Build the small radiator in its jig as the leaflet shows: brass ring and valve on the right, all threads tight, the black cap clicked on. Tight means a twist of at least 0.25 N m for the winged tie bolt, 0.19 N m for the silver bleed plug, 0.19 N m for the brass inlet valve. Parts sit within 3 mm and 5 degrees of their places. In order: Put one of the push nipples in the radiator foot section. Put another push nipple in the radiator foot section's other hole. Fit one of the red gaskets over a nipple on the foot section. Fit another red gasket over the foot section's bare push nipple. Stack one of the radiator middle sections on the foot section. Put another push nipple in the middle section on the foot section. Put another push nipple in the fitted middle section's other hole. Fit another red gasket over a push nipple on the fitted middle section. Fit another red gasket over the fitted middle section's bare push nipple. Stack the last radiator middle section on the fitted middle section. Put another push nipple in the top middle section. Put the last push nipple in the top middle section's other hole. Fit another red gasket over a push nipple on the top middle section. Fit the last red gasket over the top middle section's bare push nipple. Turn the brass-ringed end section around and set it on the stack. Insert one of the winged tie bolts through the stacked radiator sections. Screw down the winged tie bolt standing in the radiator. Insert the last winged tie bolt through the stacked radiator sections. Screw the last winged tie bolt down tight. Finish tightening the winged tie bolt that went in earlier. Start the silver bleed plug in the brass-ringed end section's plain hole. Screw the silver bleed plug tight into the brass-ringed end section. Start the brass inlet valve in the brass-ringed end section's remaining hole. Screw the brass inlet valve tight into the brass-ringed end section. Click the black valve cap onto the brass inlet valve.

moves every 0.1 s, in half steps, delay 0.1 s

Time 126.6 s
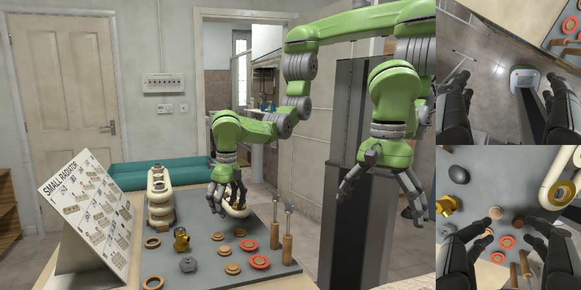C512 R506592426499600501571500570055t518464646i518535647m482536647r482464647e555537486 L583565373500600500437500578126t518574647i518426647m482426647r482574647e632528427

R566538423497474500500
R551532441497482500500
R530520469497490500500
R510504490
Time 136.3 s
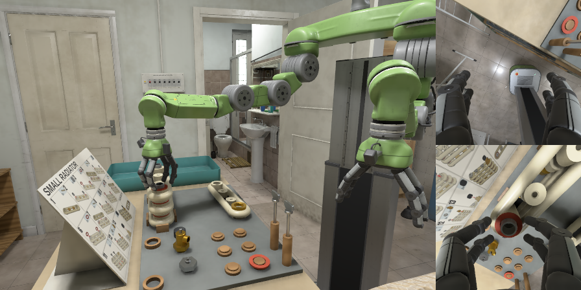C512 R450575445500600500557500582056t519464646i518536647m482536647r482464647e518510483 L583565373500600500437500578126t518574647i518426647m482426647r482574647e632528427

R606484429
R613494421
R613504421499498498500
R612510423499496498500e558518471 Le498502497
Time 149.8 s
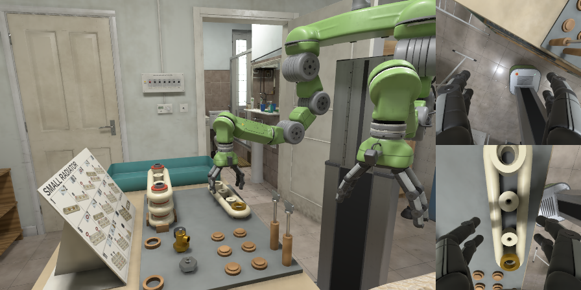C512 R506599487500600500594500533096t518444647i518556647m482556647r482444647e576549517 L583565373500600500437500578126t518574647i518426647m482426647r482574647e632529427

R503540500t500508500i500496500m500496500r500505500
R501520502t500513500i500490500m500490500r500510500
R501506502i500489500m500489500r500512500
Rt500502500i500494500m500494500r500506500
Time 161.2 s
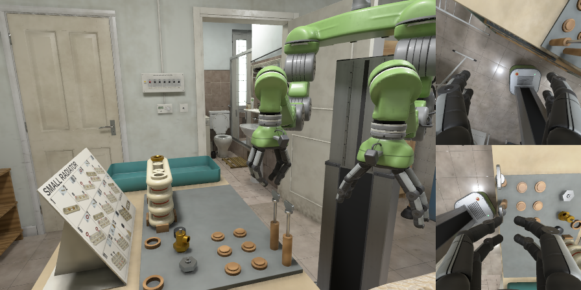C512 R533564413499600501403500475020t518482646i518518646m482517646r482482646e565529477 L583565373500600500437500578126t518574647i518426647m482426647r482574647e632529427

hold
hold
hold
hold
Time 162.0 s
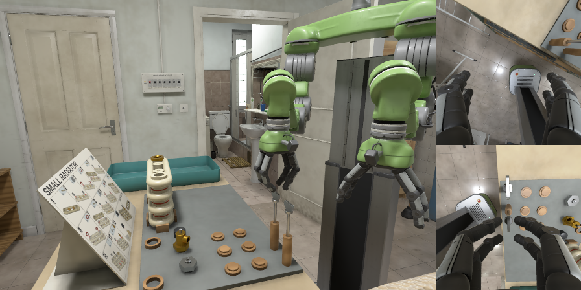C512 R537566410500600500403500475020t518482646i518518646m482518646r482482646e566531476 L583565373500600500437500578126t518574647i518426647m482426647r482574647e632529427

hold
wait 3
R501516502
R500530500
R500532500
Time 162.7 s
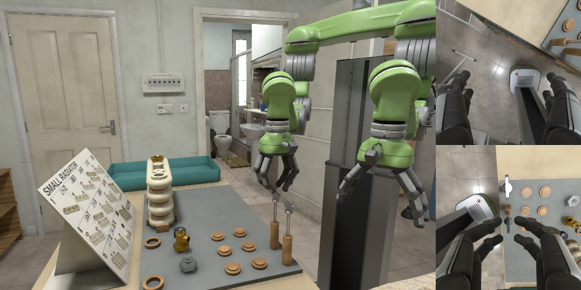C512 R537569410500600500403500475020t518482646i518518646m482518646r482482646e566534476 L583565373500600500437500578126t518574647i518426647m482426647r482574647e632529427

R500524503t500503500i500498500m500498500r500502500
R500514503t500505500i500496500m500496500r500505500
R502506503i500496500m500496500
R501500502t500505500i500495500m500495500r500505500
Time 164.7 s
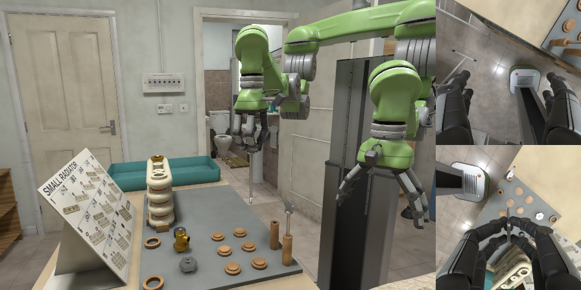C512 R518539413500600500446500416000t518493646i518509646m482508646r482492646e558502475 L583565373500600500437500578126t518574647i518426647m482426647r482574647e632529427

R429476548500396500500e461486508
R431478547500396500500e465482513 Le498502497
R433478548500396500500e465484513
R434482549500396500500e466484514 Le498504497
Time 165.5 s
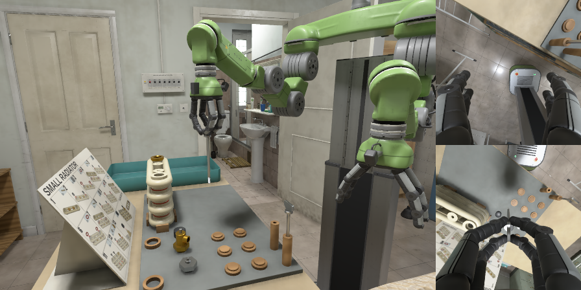C512 R487530434500600500585500447000t518493646i518509646m482508646r482492646e542494482 L583565373500600500437500577126t518574647i518426647m482426647r482574647e632529427

R441486555500394500500e462488515
R441486555500394500500e463490517 Le498502497
R441488555500396503500
R440488557500396503500e464490518
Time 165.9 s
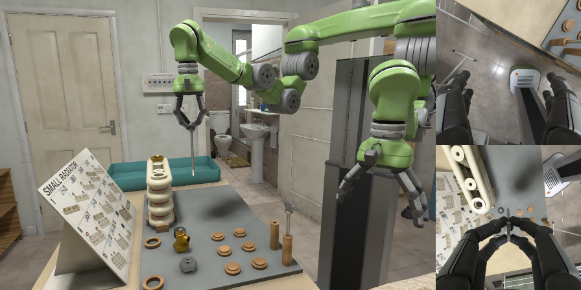C512 R476528444501600500599499510000t518493646i518509646m482508646r482492646e536492485 L583565373500600500437500578126t518574647i518426647m482426647r482574647e632530427

R441488559498396501500e460492519
R441488562498396501500e458490520
R441488565500396503500e459490522
R438490569500396503500
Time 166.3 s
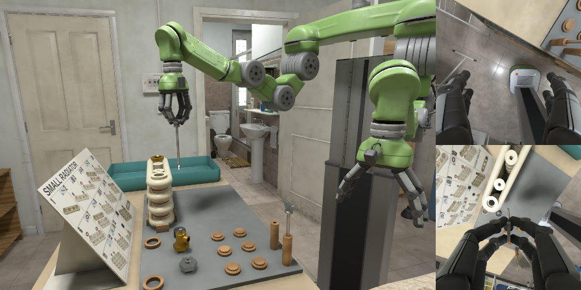C512 R461526457501600500559500581000t518493646i518509646m482508646r482492646e526488491 L583565373500600500437500578126t518574647i518426647m482426647r482574647e632530427

R438492571500396500500e454490525
R437494574500396500500e452494529
R436498583500398503500e456494534
R438500589500402503500
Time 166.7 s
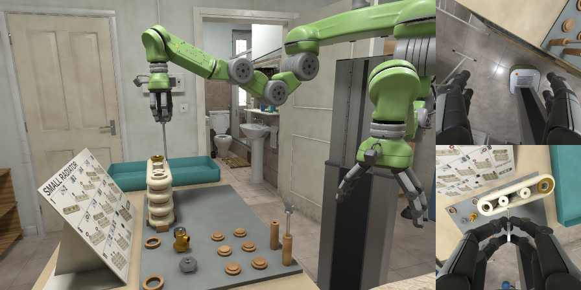C512 R447525473501600500489500599000t518493646i518509646m482508646r482492646e517485497 L583565373500600500437500578126t518574647i518426647m482426647r482574647e632530427

R450506585500418503500
R466506569498438501500e474498533
R485504540498466501500e484508519
hold
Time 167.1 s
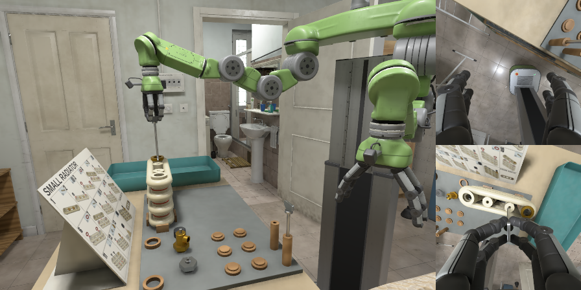C512 R439527487501600500446501584000t518493646i518509646m482508646r482492646e511483504 L583565374500600500437500577126t518574647i518426647m482426647r482574647e632530427

hold
R505496497501500502500
hold
R504498502
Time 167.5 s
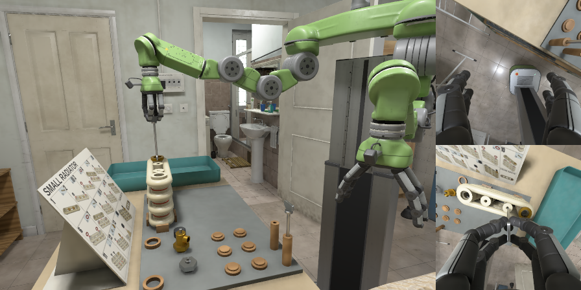C512 R439527487500600500446500584000t518493646i518509646m482508646r482492646e511484504 L583565373500600500437500577126t518574647i518426647m482426647r482574647e632530427

hold
hold
hold
hold
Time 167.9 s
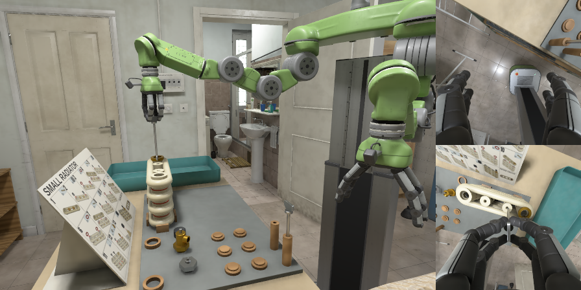C512 R438527487500600500446500584000t518493646i518509646m482508646r482492646e512484504 L583565374500600500437500578126t518574647i518426647m482426647r482574647e632530427

hold
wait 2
R508496497
hold
hold
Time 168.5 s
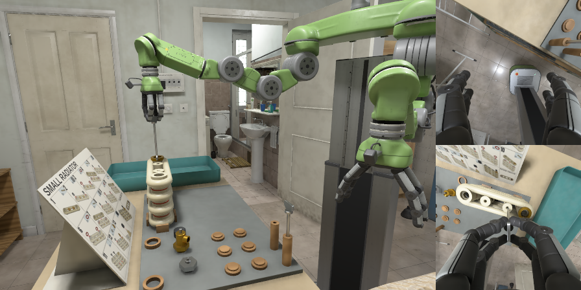C512 R439527487500600500446500584000t518493646i518509646m482508646r482492646e512484504 L583565373500600500437500578126t518574647i518426647m482426647r482574647e632530427

hold
R509508499
R509518496
R508522497
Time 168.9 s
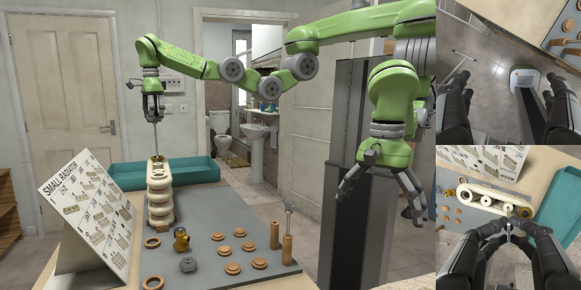C512 R439528486500600500446500584000t518493646i518509646m482508646r482492646e512484503 L583565373500600500437500578126t518574647i518426647m482426647r482574647e632530427

R504518499
R506518501
R506516501
R504510499
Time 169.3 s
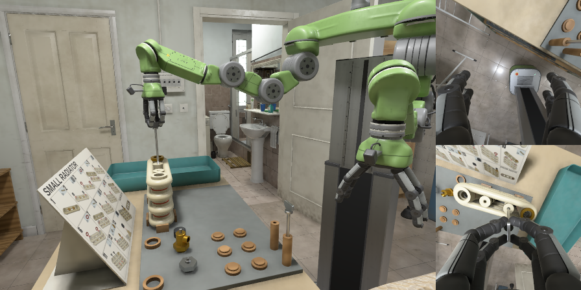C512 R440533486500600500446500584000t518493646i518509646m482508646r482492646e513488503 L583565373500600500437500578126t518574647i518426647m482426647r482574647e632530427

hold
hold
hold
R506522501498482501500
R506548501498466501500
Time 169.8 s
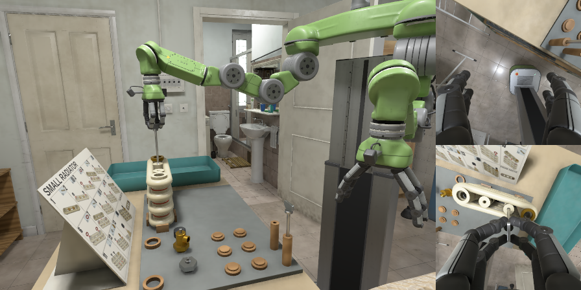C512 R439534486500600500446500584000t518493646i518509646m482508646r482492646e513490503 L583565373500600500437500578126t518574647i518426647m482426647r482574647e632530427

R506566501500464500500
R504566499500470500500
R504572499500480500500
R504572499
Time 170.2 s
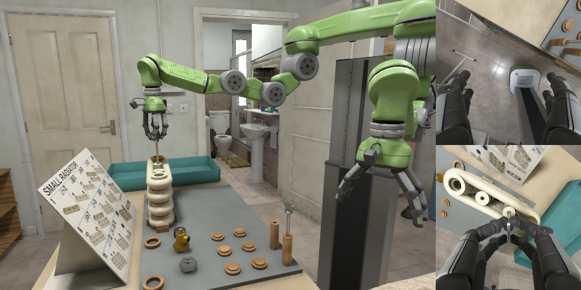C512 R440546486501600500428501570000t518493646i518509646m482508646r482492646e514496504 L583565373500600500437500578126t518574647i518426647m482426647r482574647e632530427

R506570501501496502500
R506566501
R504548499
R504530499
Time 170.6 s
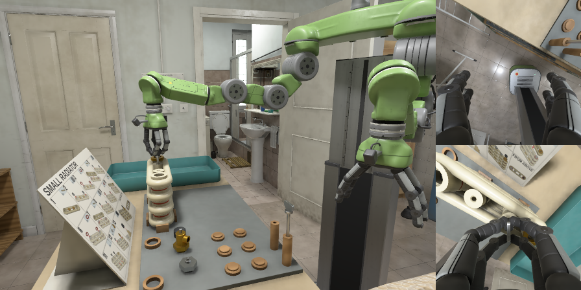C512 R440563486500600500425500566000t518493646i518509646m482508646r482492646e515507504 L583565373500600500437500578126t518574647i518426647m482426647r482574647e632530427

R506514501
hold
R506502501
hold
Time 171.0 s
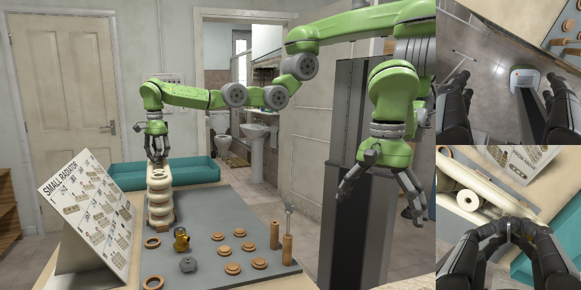C512 R440565486499600500425500566000t518493646i518509646m482508646r482492646e515508504 L583565373500600500437500578126t518574647i518426647m482426647r482574647e632530427

R504502499499504498500
R504502499499524498500
R503502500500550500500
R504502499500580500500 Le499494498
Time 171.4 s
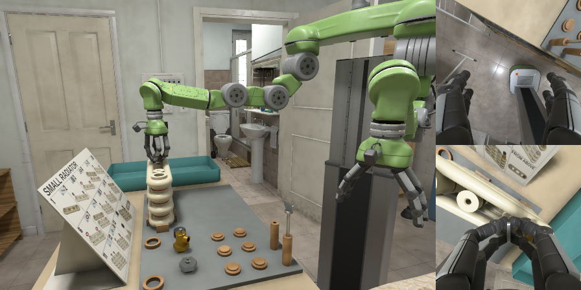C512 R440565486500600500429500571000t518493646i518509646m482508646r482493646e515508504 L583565373500600500437500578126t518574647i518426647m482426647r482574647e632530427

R504502499500602500500
R506502498499612498500
R507502500500614497500
R509502499502614499500
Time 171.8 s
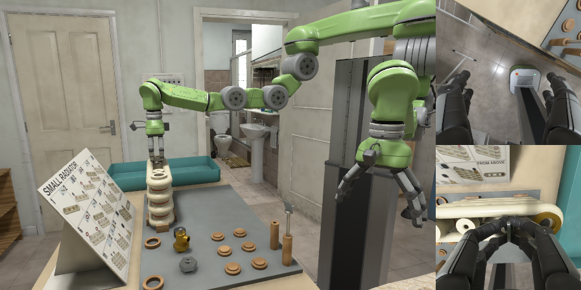C512 R439565486499600500497500600000t519493646i518509646m482508646r482493646e514512504 L583565374500600500437500578126t518574647i518426647m482426647r482574647e632529427

R507502500500616500500
R507502500500616500500
R507502500499616498500
R507502500499616498500
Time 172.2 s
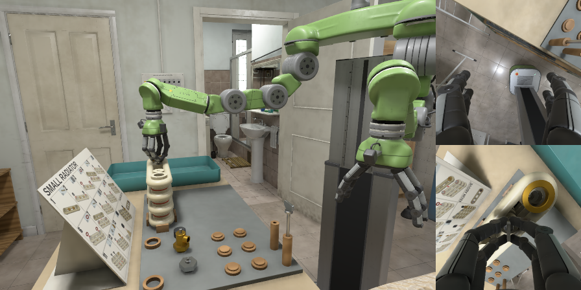C512 R439565486499600500571500571000t519493646i518509646m482508646r482493646e514515504 L583565373500600500437500578126t518574647i518426647m482426647r482574647e632529427

R507502500500616500500
R507502500502616499500
R507502500500614497500t499521488i501470482m501470481r501530481
R508502501499614498500
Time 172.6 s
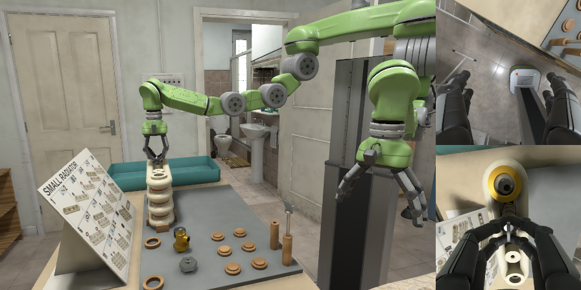C512 R439565486500600500600500497000t518493646i518508646m482508646r482492646e513517504 L583565373500600500437500578126t518574647i518426647m482426647r482574647e632529427

R508502501500614500500
R508502501500616500500
R508502501499616498500
R508502501499616498500
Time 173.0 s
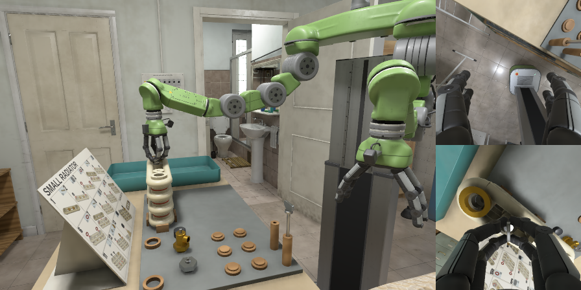C512 R439565486499600500574501432000t518493646i518508646m482508646r482492646e513519504 L583565373500600500437500578126t518574647i518426647m482426647r482574647e632529427

R508502501500616497500
R508502501502616499500
R508502501500616500500
R508502501500614500500
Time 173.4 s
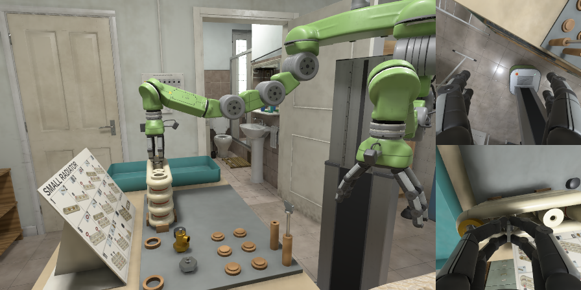C512 R439565486500600500491500400000t518493646i518509646m482508646r482493646e513520503 L583565373500600500437500577126t518574647i518426647m482426647r482574647e632529427

R508502501499614498500
R508502501500616500500
R508502501500616500500
R508502501500616500500
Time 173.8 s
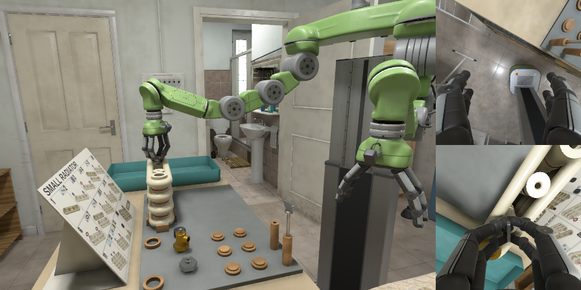C512 R439565486500600500428500431000t518493646i518509646m482508646r482493646e513521504 L583565373500600500437500578126t518574647i518426647m482426647r482574647e632529427

R508502501499616498500
R507502500499616498500
R507502500500612500500
R509502499502594499500
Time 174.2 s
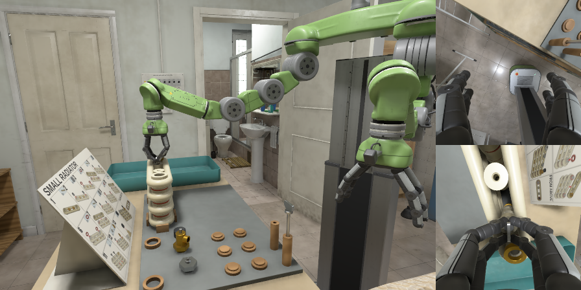C512 R439566486500600499400500505000t518493646i518509646m482508646r482493646e513521504 L583565373500600500437500578126t518574647i518426647m482426647r482574647e632529427

R510502500502570499500
R508502501499540498500
hold
hold
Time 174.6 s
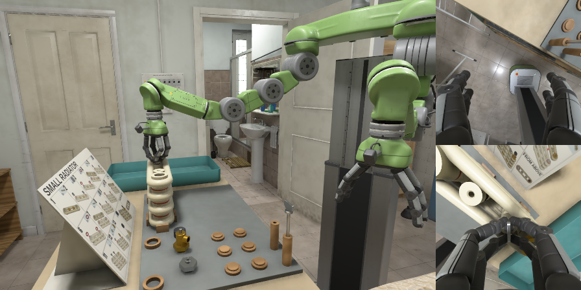C512 R439566486500600500415500553000t518493646i518509646m482508646r482493646e513522503 L583565373500600500437500578126t518574647i518426647m482426647r482574647e632529427

hold
Rt500511495i501483492m501483492r501516492
R507498500t499500500i500499500m500499500r500501500
R507486500t500499500i500501500m500501500r500499500
R508472501502496499500i500499500m500499500r500500499
R506466501500476500500i500498499m500498499r500500499
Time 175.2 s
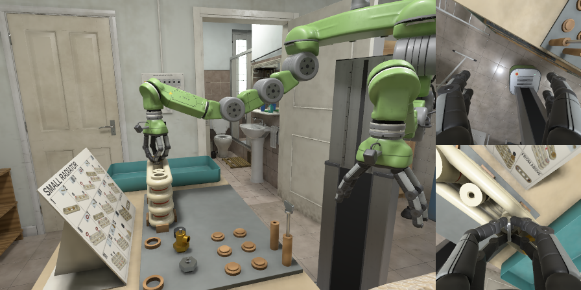C512 R439565486500600500416500554004t518492646i518511647m482511647r482492646e513521503 L583565373500600500437500578126t518574647i518426647m482426647r482574647e632529427

R504468499500452500500
R506480501500422500500i500497499
R504490499500400500500t500499500i500499500r500499501
R504498502500388500500r500498501
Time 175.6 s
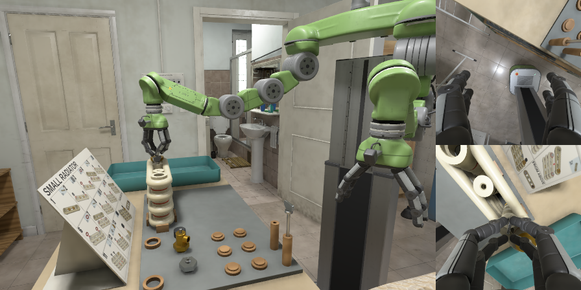C512 R440559486500600500401500515002t518492646i518510646m482509646r482492645e512519503 L583565373500600500437500578126t518574647i518426647m482426647r482574647e632529427

R503498500500386500500t500498501i500501501m500501501
R503500500500386500500
R503498500500386500500i500501500
R504498502500386500500
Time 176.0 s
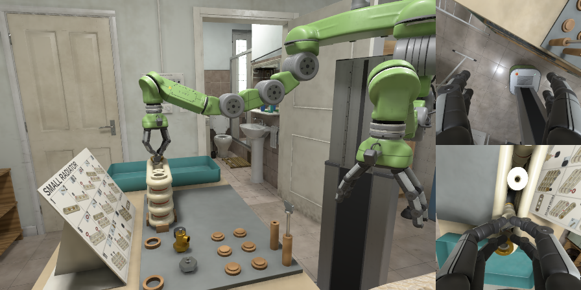C512 R440560486500600500415500447004t518490647i518510647m482510647r482490646e512518503 L583565373500600500437500578126t518574647i518426647m482426647r482574647e632529427

R506496501500386500500
R504496499500384500500
R504498499500384500500
R504498499500386500500
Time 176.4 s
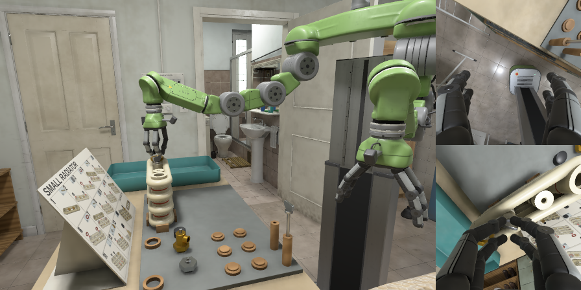C512 R440560486500600500492500400005t518490647i518511646m482511647r482490646e513516503 L583565373500600500437500578126t518574647i518426647m482426647r482574647e632529427

R504498499500386500500
R504498502500386500500
R504498502500386500500
R504496499500386500500
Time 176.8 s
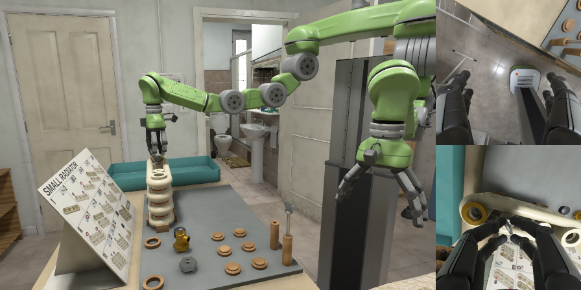C512 R440560486500600500567500426005t518490647i518511646m482511647r482490646e513513503 L583565373500600500437500578126t518574647i518426647m482426647r482574647e632529427

R504498499500386500500
R504498499500386500500
R504498502498386501500
R506498501498386501500
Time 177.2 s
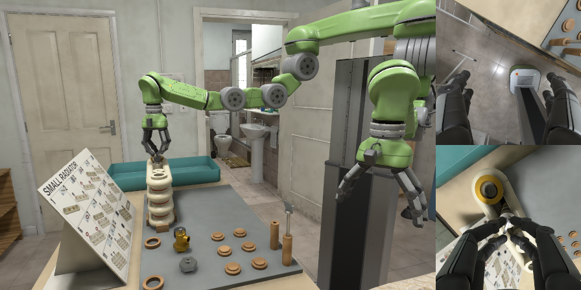C512 R440560486500600500600500499005t518490647i518511646m482511647r482490646e514510504 L583565373500600500437500578126t518574647i518426647m482426647r482574647e632529427

R504498502500390500500
R503500500500408500500
R503506500500432500500
R504520499500462500500
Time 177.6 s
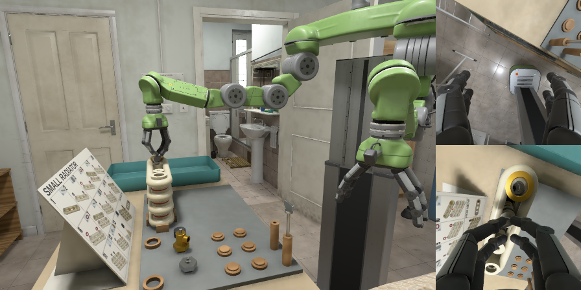C512 R440560486500600500580500561005t518490647i518511646m482511647r482490646e514508504 L583565373500600500437500578126t518574647i518426647m482426647r482574647e632529427

R504528499500488500500
R503524500501518502500
R503514500500544503500
R503506500498576501500
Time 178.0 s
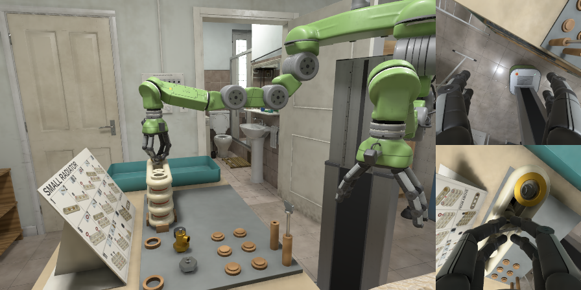C512 R440565486500600501575500567005t518490647i518511646m482511647r482490646e515511504 L583565373500600500437500578126t518574647i518426647m482426647r482574647e632529427

R506500501500600500500
R506500501500614500500
R504498499500616500500i500501501
R504498499500616500500
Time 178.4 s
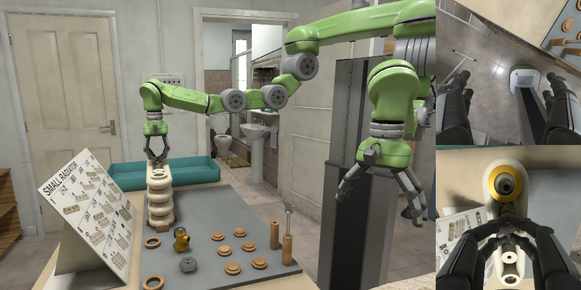C512 R440566486500600500599500512004t518490647i518510646m482511647r482490646e515514504 L583565374500600500437500578126t518574647i518426647m482426647r482574647e632529427

R503498500500616500500i500501501r500499501
R503498500500616500500
R504498502500614500500
R504498502500616500500i500501500
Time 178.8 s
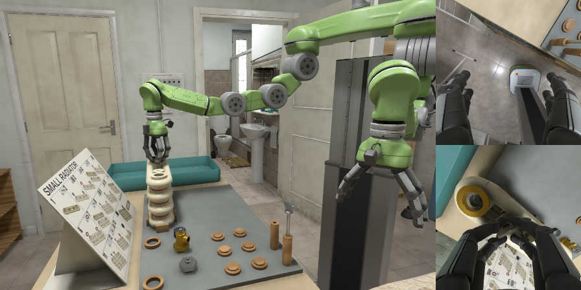C512 R440566486500600500576500435005t518490647i518510647m482511647r482490647e514517504 L583565373500600500437500577126t518574647i518426647m482426647r482574647e632529427

R504498502500616500500
R504498502500616500500i500500499
R506498501500616500500
R506498501500616500500
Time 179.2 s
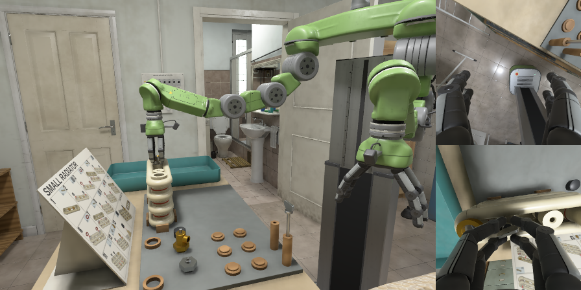C512 R439566486500600500503500400005t518490647i518511647m482511647r482490647e514519503 L583565373500600500437500578126t518574647i518426647m482426647r482574647e632529427

R506498501500616500500
R506498501500614500500i500500501r500498500
R506498501500616500500
R506498501500616500500
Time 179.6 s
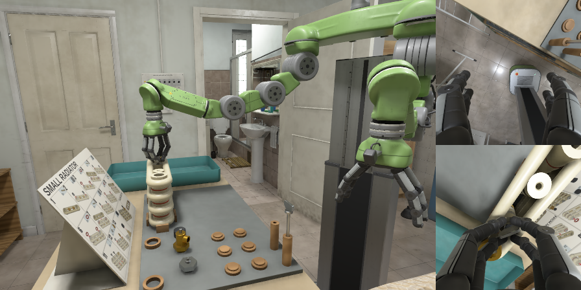C512 R440566486500600500422500438005t518490647i518511647m482511647r482491646e513520504 L583565373500600500437500578126t518574647i518426647m482426647r482574647e632529427

R504496499500616500500r500497501
R503496498500616500500
R504498495501612502500
R504498495501592502500
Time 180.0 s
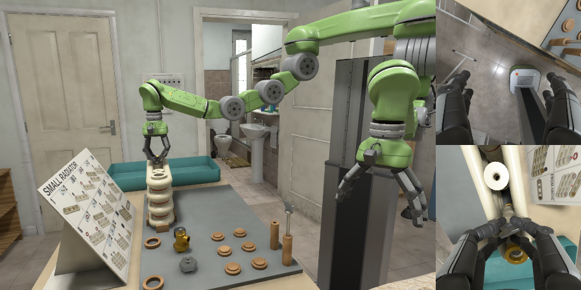C512 R440566486501600500400501506005t518490647i518511647m482511647r482489647e513520503 L583565373500600500437500578126t518574647i518426647m482426647r482574647e632529427

R504498495498568501500i500500499
R505496497498538501500
R503496498500514500500
hold
